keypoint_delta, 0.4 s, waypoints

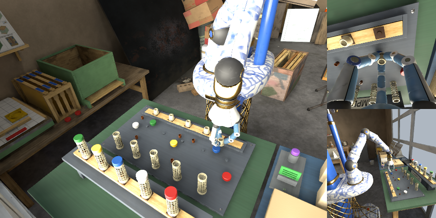R 148 514 489, 0 100 0, 22 0 -97, 13, tips 0 -13 146, 12 7 146, -15 9 146. Base. Camera 566, -5 60 80, 100 9 0

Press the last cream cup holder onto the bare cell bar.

R525500527502500491496500517t500514493i482490489m519489489 B500500501
